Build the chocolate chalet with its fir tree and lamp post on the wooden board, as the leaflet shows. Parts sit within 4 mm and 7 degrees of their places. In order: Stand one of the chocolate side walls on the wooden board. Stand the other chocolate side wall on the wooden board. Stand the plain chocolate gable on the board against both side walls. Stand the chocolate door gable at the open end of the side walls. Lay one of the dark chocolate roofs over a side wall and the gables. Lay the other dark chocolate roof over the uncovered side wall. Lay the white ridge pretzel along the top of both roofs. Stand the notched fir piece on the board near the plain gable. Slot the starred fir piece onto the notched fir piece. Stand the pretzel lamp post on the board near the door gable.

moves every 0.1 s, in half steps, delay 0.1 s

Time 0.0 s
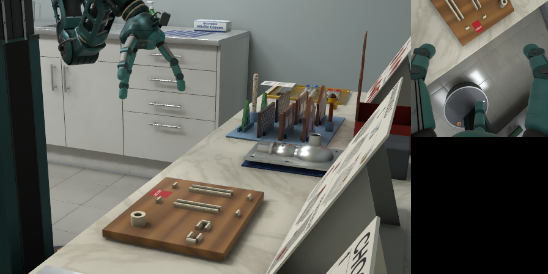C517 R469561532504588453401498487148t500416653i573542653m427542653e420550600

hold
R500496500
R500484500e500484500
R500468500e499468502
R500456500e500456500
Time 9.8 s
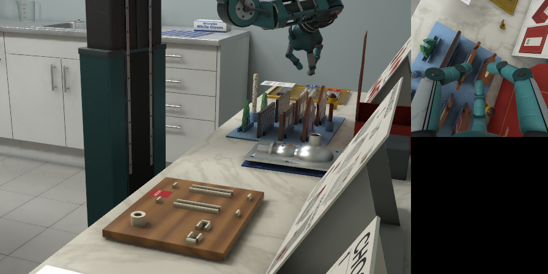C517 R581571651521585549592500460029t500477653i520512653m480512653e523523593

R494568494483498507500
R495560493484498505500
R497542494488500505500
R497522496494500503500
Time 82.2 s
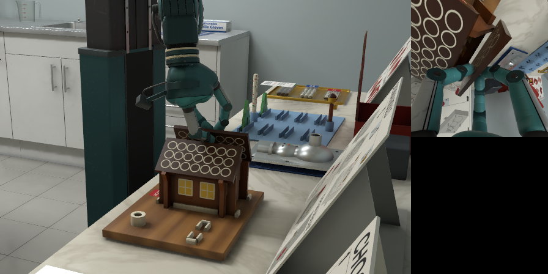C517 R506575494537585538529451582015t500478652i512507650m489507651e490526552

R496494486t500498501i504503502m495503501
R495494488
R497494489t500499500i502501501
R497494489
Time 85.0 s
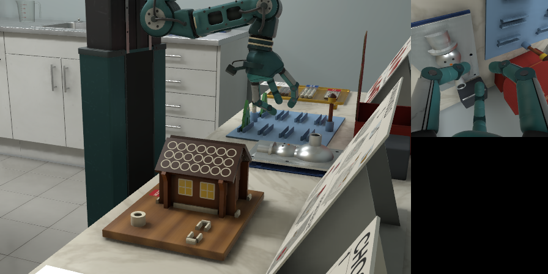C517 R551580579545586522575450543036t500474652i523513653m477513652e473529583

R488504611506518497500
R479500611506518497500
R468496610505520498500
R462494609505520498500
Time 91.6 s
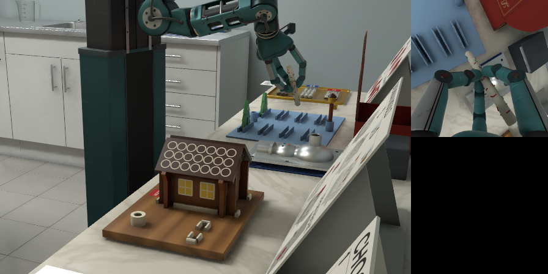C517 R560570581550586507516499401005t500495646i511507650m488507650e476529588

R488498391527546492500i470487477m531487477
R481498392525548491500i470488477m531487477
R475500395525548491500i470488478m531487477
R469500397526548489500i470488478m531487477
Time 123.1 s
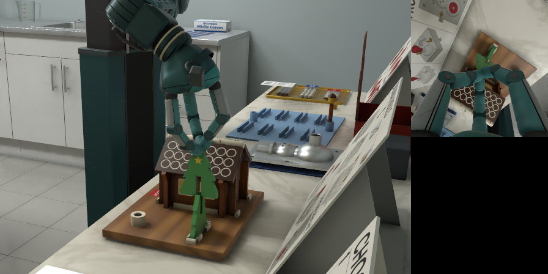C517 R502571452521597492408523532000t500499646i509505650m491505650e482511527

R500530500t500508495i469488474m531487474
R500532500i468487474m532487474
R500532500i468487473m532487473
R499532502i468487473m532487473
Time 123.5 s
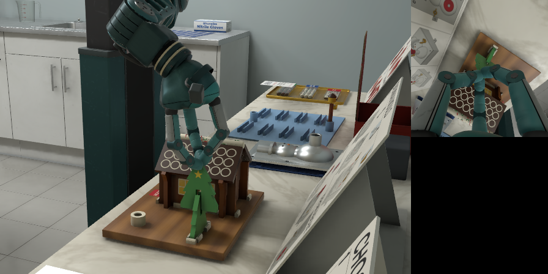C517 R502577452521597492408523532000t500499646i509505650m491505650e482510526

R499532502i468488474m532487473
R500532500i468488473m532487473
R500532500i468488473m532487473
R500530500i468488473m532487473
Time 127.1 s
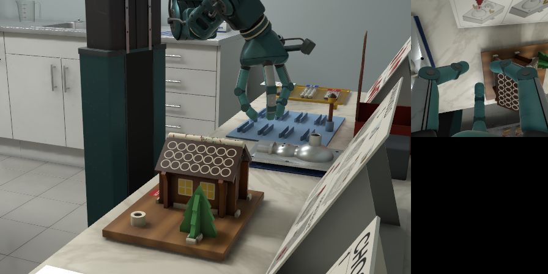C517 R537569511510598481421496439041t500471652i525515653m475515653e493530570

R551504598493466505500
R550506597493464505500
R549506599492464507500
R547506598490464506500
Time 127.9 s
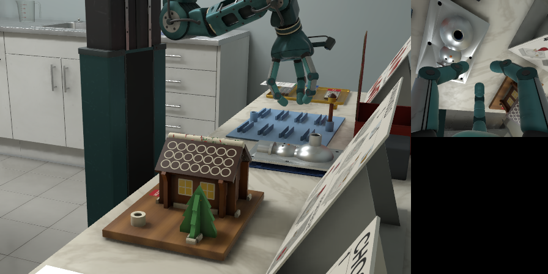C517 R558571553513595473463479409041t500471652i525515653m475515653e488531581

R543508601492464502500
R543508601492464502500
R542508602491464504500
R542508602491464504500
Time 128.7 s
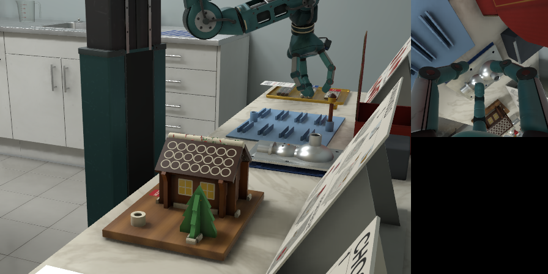C517 R577574596523592467515463408041t500471652i525515653m475515653e504529584

R532508597489464503500
R531510594489464503500
R528512590489464503500
R526512582489464503500
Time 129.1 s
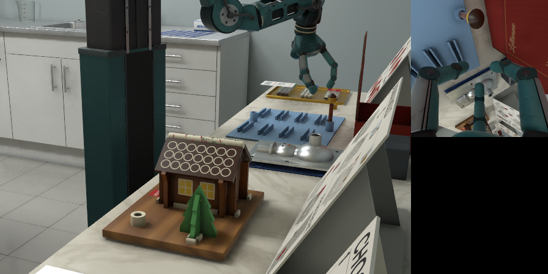C517 R584577616529589465539456419041t500471652i525515653m475515653e515525593

R522512573489464503500
R520514561491466504500
R514516546491470504500
R509512530492478502500
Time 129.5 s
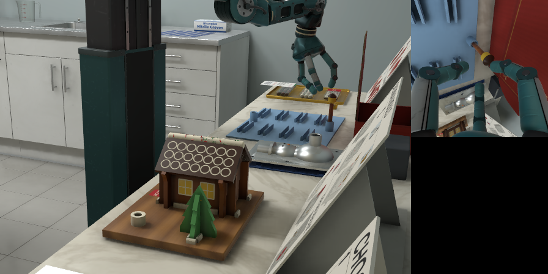C517 R589580630535587466559451435041t500471652i525515653m475515653e523521602

R504508518495486502500
R502504508499492502500
hold
hold
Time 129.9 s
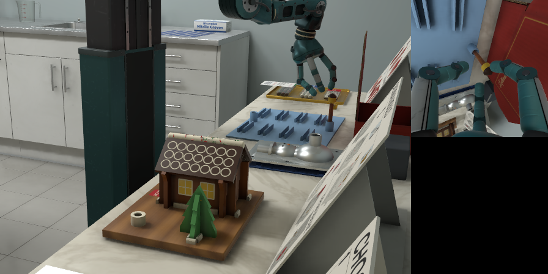C517 R589581632536587466564450441041t500471652i525515653m475515653e525519604

R507514492
R512530486
R516538483499500497500
R517540482
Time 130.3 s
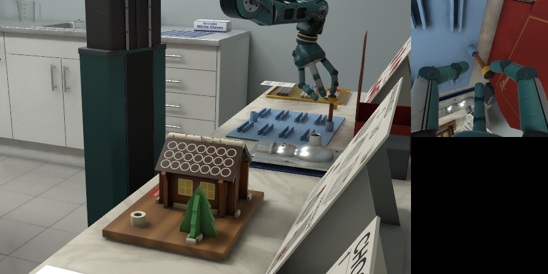C517 R591586630537586466563450441041t500471652i525515653m475515653e526519604

R516540483
R516540483
R514534487
R512526491
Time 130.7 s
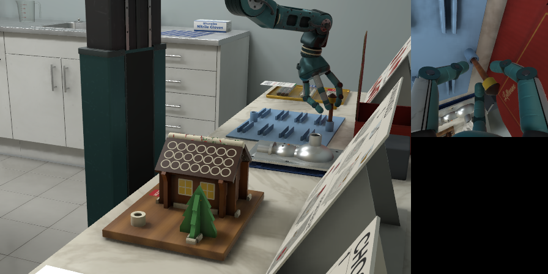C517 R595594626537586466563449441041t500471652i525515653m475515653e530517604

R507514495
hold
R500500500
Rt500502501i497498500m503498500
Rt500504501i495497500m505497500
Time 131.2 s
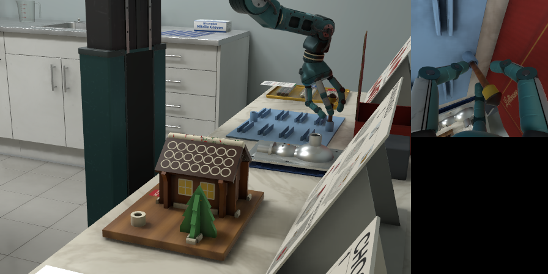C517 R596596626537586466563449441041t500471652i525514653m475515653e531516604

Rt500505500m505497500
Rt500506500i495497500m505497500
Rt500506500i495497500m505497500
Rt500506500i495497500m505497500
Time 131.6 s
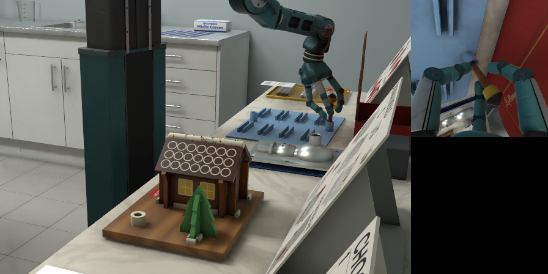C517 R596596626537586466563449441028t500478653i519511653m481511653e531516604

Rt500506500i495497500m505497500
Rt500506500i495497500m505497500
Rt500506500i495497500m505497500
Rt500506500i495497500m505497500
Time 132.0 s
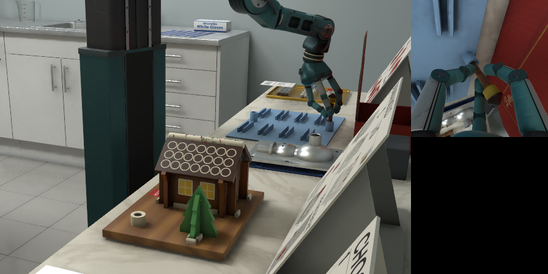C517 R596596626537586466563449441013t500485653i513508653m487508653e531516604

Rt500502499i498499499m502499499
Rt500506496i491495494m509495494
Rt500512493i484491489m517490489
Rt500516491i479488486m521488486
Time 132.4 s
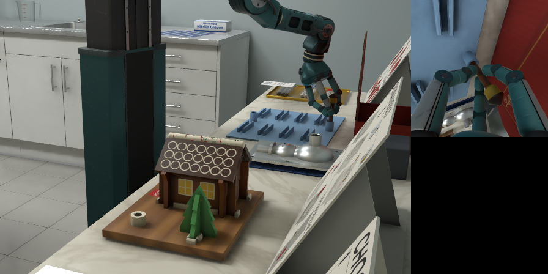C517 R596596626537586466563449441009t500488652i511507652m489507652e531516604

R500496500
R500484500
R500470500
R501462498
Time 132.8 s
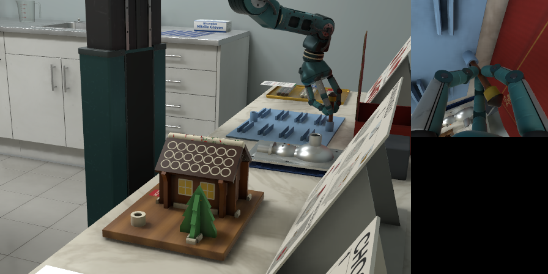C517 R596594626537586466563450441007t500489651i511506652m489506652e530517603

R499458497
R501464498
R500474500
R500486500
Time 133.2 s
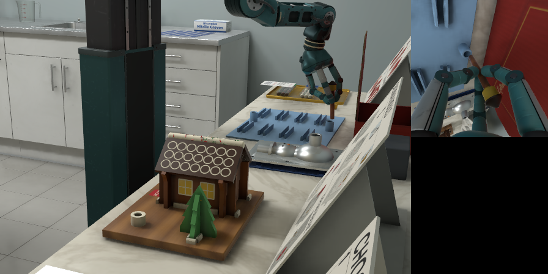C517 R596586626537586466563450441006t500490651i511506652m489506652e528518602

hold
hold
R493488483498502499500
R484474462496502495500
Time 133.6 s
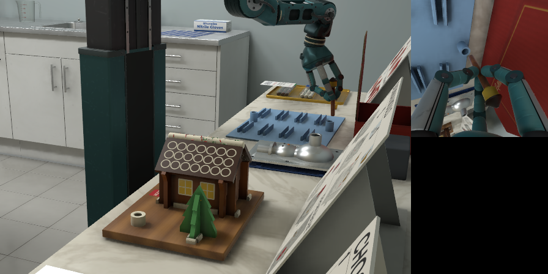C517 R596585625537586466563449441006t500490651i511506652m489506652e527519602

R472466435493502492500
R464464415492504489500
R459466403493504492500t500513493i481490487
R458470400493504492500
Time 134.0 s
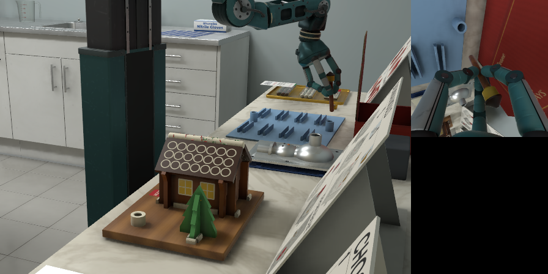C517 R589577611542582462558443442006t500490651i511506652m489506652e515526592

R458476400490504493500
R457478399490504493500i481490488m521489486
R454480400491506495500
R454482400491506495500
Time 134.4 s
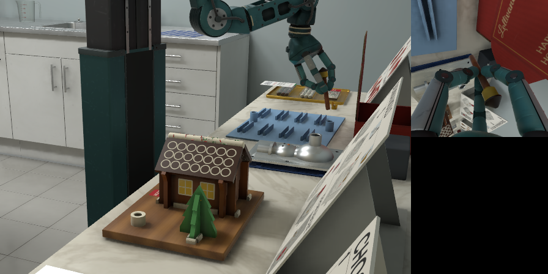C517 R580572589545578457554438444006t500490651i510506651m489506652e500530584

R454482400493504496500
R451484401493504496500i481490488m521489486
R451486401493506496500i481490488m521489486
R452486404490506497500i481490488m521489486
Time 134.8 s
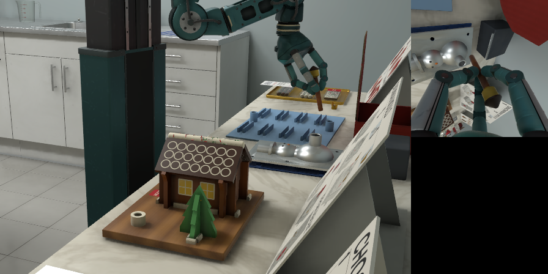C517 R569568568546575452551434445006t500490651i510506651m489506652e487530580

R450484403492506498500i481490488m521489486
R449484404492506498500i481491488m521489486
R447484405491506500500i480491488m521489486
R447484405492506502500i480491488m521489486
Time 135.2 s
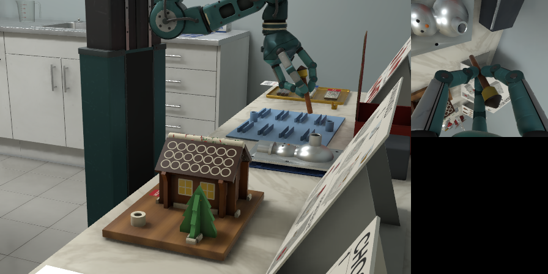C517 R558565547545572447547430446006t500490651i510506651m489506652e478530584

R444484406492506502500i480491488m521489486
R441484407493506501500i480491488m521489486
R438484409493508501500i480491488m521489486
R437484411492508502500i480491488m521489486
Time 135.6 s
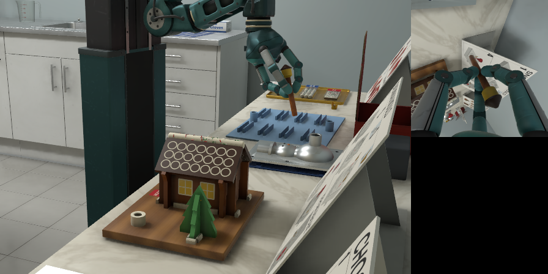C517 R545561528542570442546428448006t500490651i510506652m489506652e479529589

R436486413492508502500i480491488m521489486
R433488414494506503500i480491488m521489486
R428490414495506504500i480491488m521489486
R427490413496506503500i480491488m521489486
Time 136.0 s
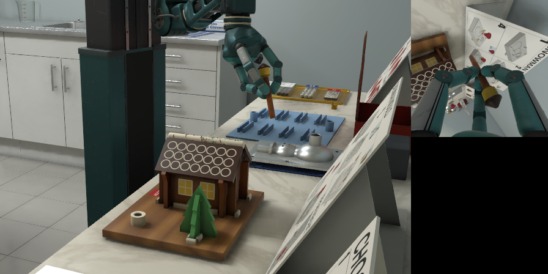C517 R530558510539568437545427449006t500490651i510506652m489506652e485530589

R425496416498508504500i480491488m521489486
R424500418i480491488m521490486
R423506420502506505500i480491488m522490486
R422514421504506505500i480491488m522490486
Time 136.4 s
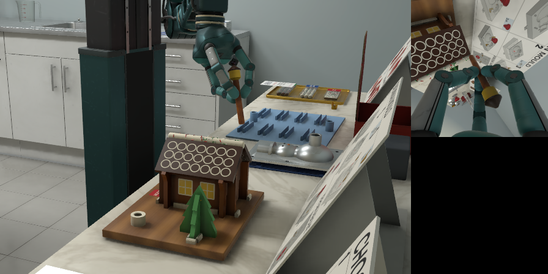C517 R513557492535568436544427448006t500490651i510506652m489506652e490531579

R422524426509506505500i480491488m522490486
R421534428512506507500i480491488m522490486
R422544433517506507500i480491488m522490486
R424550439519506508500i480491488m522490486
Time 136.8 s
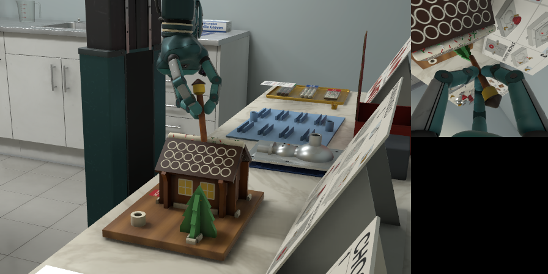C517 R496564477531574440545433441006t500490651i510506652m489506652e488529562

R427556442521506507500i480491488m522490486
R431562447523506508500i480492488m522490486
R439564453523504508500i480492488m522490486
R450560462523504508500i480492488m522490486
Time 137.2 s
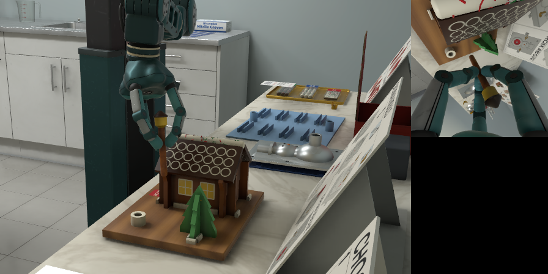C517 R480577466525584451545445429006t500490651i510506652m489506652e483522544

R466544475519504506500i480492488m522490486
R479528489513502505500i480492488m522490486
R490514497507502504500i480492488m522490486
Ri480492488m522490486
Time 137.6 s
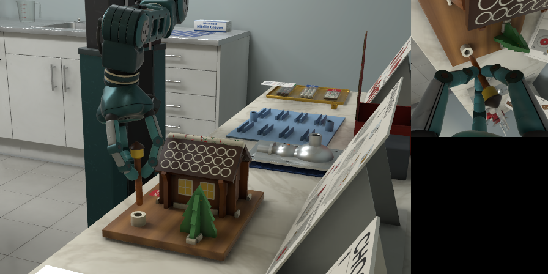C517 R473586461522590462546456423006t500490651i511506652m489506652e481516534

R502500501i480492488m522490486
Ri480492488m522490486
R500502500i480492488m522490486
R501512498502500501500i480492488m522490486
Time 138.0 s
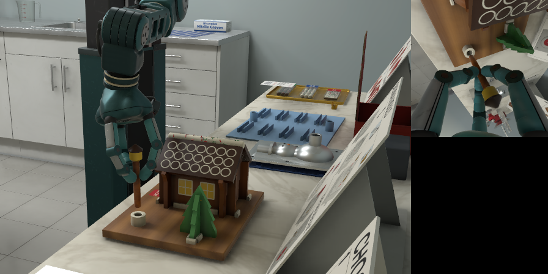C517 R473586462521590462545457422006t500490651i511506652m489506652e481516534

R504522497504500502500i480492488m522490486
R504522497i480492488m522490486
R503518499i479492488m522490486
R500516500i479492488m522490486
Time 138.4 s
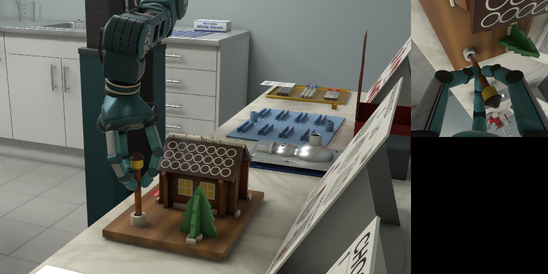C517 R474590461520591464546458421006t500490651i510506652m489506652e481515531

R500516500i479492488m522490486
R499516502t500512494i479492488m522490486
R500514500i479492488m522490486
R500510500i479492487m522490485
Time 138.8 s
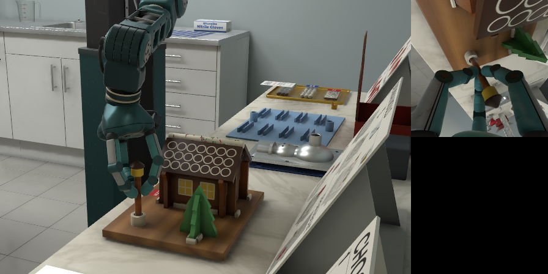C517 R474593461520591464546458421006t500490652i511506652m489506652e481514530

Ri479492487m522490485
Ri479492487m522490485
Ri479493488m522491486
Rt500509495i484494491m517493490
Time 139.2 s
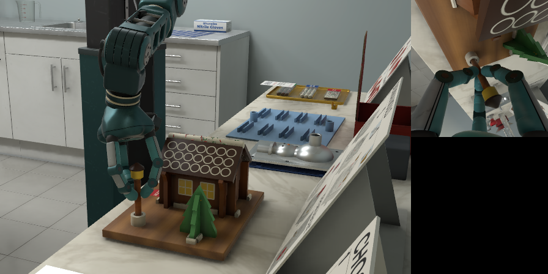C517 R474594461520591463546458422006t500490652i511506652m490506652e481513530

Rt500503498i494498497m506497497
Rt500499500i501500500m499500500
Rt500499500
Rt500498500i501501500m499501500
Rt500497500i501501499m499501499
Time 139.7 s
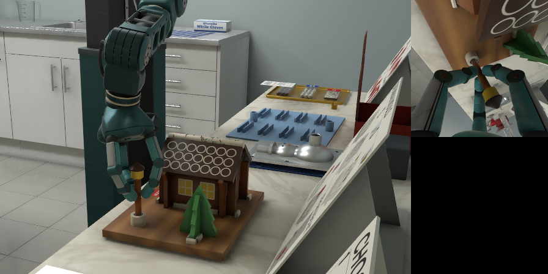C517 R474594461520591464546458422010t500488652i512507652m488507652e481514530

Rt500494501i504502500m496502500
Ri504503500m496502500
Rt500496501i503502501
Rt500498500
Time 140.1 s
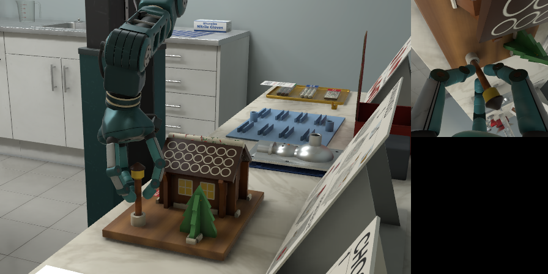C517 R474594461520591464546458421020t500482652i516509652m484509652e481513530

R500496500t500497500i502501500m498501500
R499480502t500492500i506503500m494504500
R498460504t500497500i502501500m498501500
R498448504t500494500i506503500m494503500
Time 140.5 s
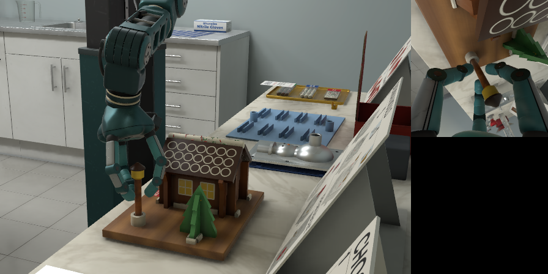C517 R474591461520591464546458421029t500476653i520511652m480511652e481515532

R499444502t500498500i503502500m497502500
R498444504t500492500i507504500m493504500
R498444504498500499500t500498500i502501500m498501500
R500450509488500501500t500494500i506503500m494503500
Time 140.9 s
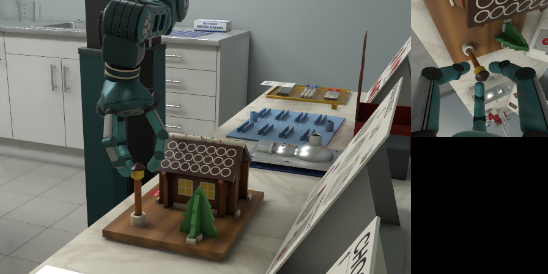C517 R473579462520591463546458422041t500471653i525514652m475514652e481517535

R500460516478500502500t500492500i508505500m492505500
R504460527469498503500t500492500
R504458534464498503500
R506458535464500503500
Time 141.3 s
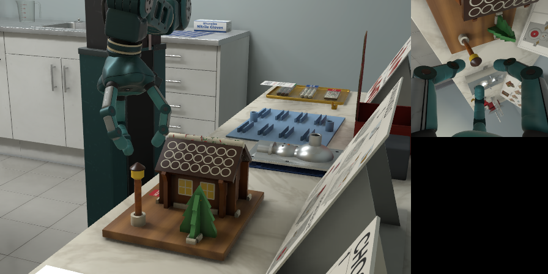C517 R474570466519584448547446430058t500463653i532519652m468519652e484525550

R506460531466500504500
R506470523475500505500
R503480515483500502500
R501490507491500500500
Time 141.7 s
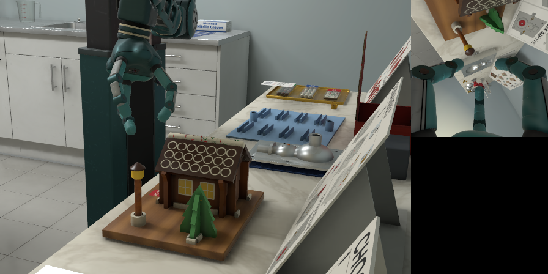C517 R475562471516571432549434443060t500462653i533519652m467519652e486529563

hold
R500500500
hold
hold
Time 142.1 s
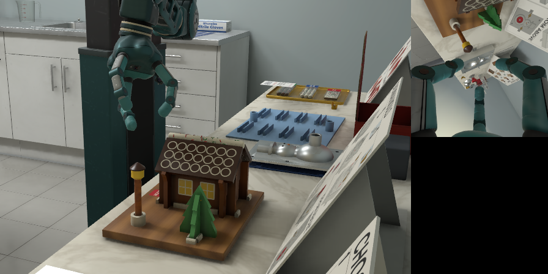C517 R475561472516570430549433444060t500462653i533519652m467519652e486529564

hold
hold
hold
hold
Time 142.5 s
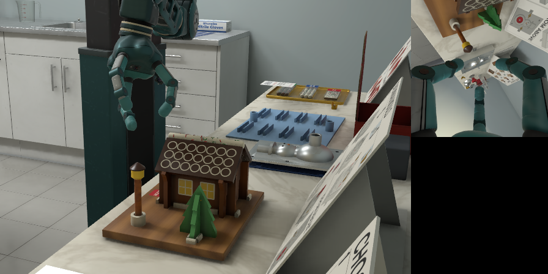C517 R475561472516570430549433444060t500462653i533519652m467519652e486529564

hold
